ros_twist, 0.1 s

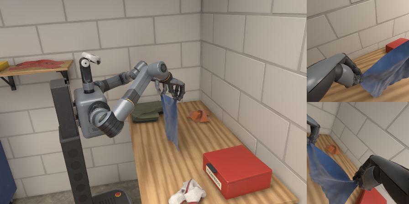R 467 -336 380, 8 7 -99, 98 16 9, 0, tips 14 43 122, 24 48 124, 6 51 126, -13 47 121. L 498 -79 312, -4 -35 -94, -98 19 -3, 0, tips 17 -40 124, 24 -53 125, 6 -47 124, -13 -48 121. Base. Camera -79 -1425 844, 33 87 -37, 92 -38 -6

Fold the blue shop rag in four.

right_twist: {linear: {x: -0.003, y: 0.046, z: -0.045}, angular: {x: 0.04, y: 0.07, z: -0.44}}
right_gripper: {position: 0.000}
right_thumb: {thumb_x: 0.000, thumb_y: 0.000, thumb_z: 0.000}
right_index: {index_x: 0.000, index_y: 0.000, index_z: 0.000}
right_middle: {middle_x: 0.000, middle_y: 0.000, middle_z: 0.000}
right_ring: {ring_x: 0.000, ring_y: 0.000, ring_z: 0.000}
left_twist: {linear: {x: 0.013, y: 0.062, z: 0.063}, angular: {x: 0.39, y: -0.14, z: -0.07}}
left_gripper: {position: 0.000}
left_thumb: {thumb_x: 0.002, thumb_y: 0.005, thumb_z: 0.010}
left_index: {index_x: 0.000, index_y: 0.000, index_z: 0.000}
left_middle: {middle_x: 0.000, middle_y: 0.000, middle_z: 0.000}
left_ring: {ring_x: 0.000, ring_y: 0.000, ring_z: 0.000}
cmd_vel: {linear: {x: 0.000, y: 0.000}, angular: {z: 0.00}}
